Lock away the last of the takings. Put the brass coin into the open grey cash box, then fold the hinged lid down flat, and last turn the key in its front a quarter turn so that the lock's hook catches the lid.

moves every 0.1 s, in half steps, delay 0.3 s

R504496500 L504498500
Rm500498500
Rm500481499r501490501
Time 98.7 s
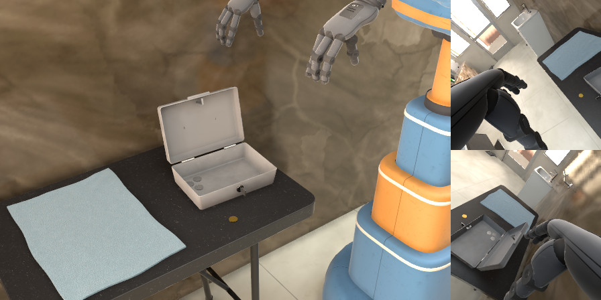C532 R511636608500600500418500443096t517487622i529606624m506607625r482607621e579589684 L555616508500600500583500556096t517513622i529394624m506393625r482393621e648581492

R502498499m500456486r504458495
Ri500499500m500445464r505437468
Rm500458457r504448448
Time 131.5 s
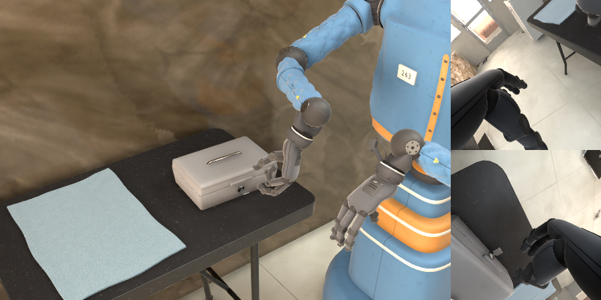C532 R521697527417550525527575440035t517522624i526572625m506573624r487540566e545654602 L572705483500600500583500556096t517513622i529394623m506393625r482393621e665685486

hold
R501498502
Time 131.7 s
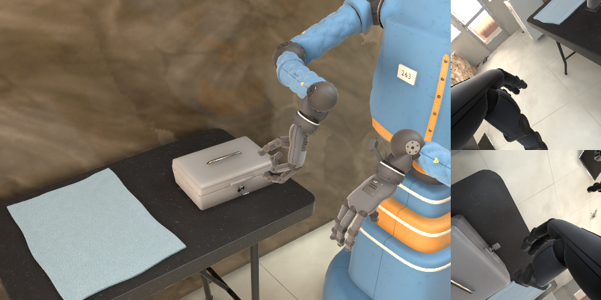C532 R524687527417550525527575440041t517518624i526576625m506577624r487540566e544650602 L572705483500600500583500556096t517513622i529394623m506393625r482393621e665685486

hold
hold
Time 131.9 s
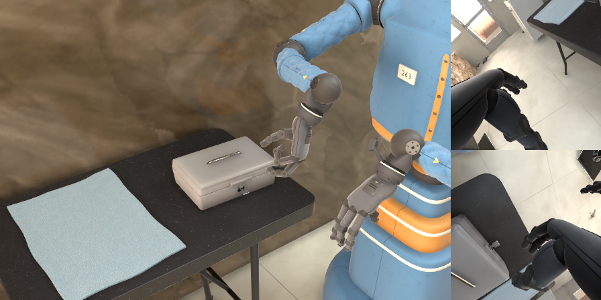C532 R525684528417550525527575440050t517514624i527580625m506581624r487540566e543648601 L572705483500600500583500556096t517513622i529394623m506393625r482393621e665685486

hold
hold
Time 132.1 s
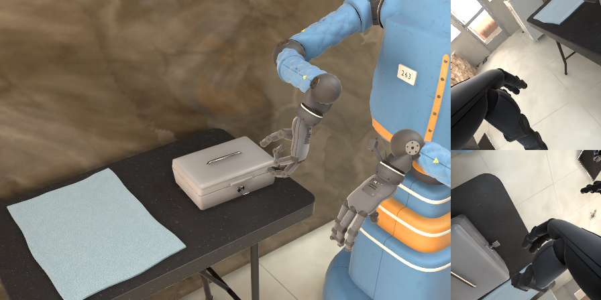C532 R525684528417550526527575440051t517513624i527581625m506581624r487540566e543648601 L572705483500600500583500556096t517513622i529394623m506393625r482393621e665685486

hold
hold
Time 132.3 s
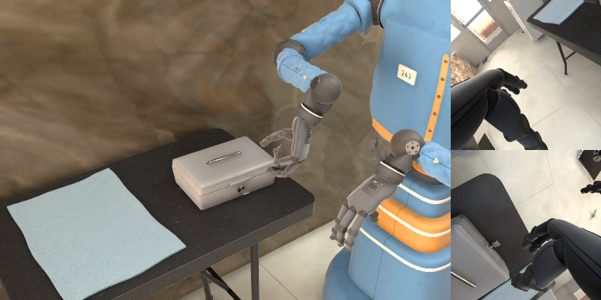C532 R525684527417550526527575440051t517513624i527581625m506581624r487540566e543648601 L572705483500600500583500556096t517513622i529394623m506393625r482393621e665685486

hold
hold
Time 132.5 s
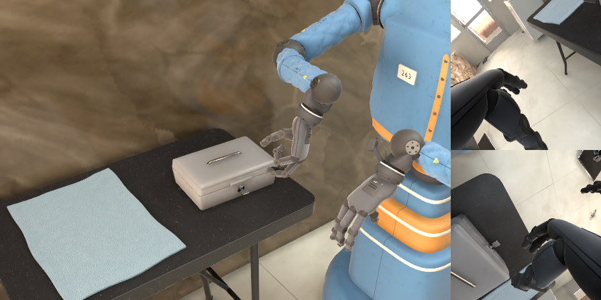C532 R525684527417550526527575440051t517513624i527581625m506581624r487540566e543648601 L572705483500600500583500556096t517513622i529394623m506393625r482393621e665685486

hold
hold
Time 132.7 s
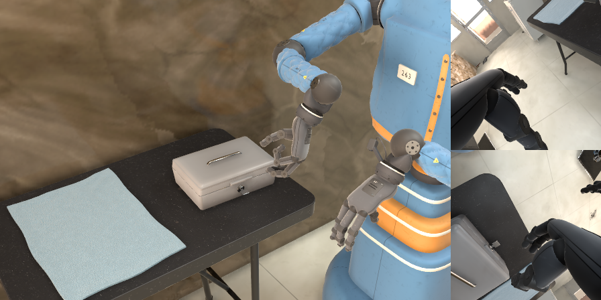C532 R525684527417550526527575440051t517513624i527581625m506581624r487540566e543648601 L572705483500600500583500556096t517513622i529394623m506393625r482393621e665685486

done
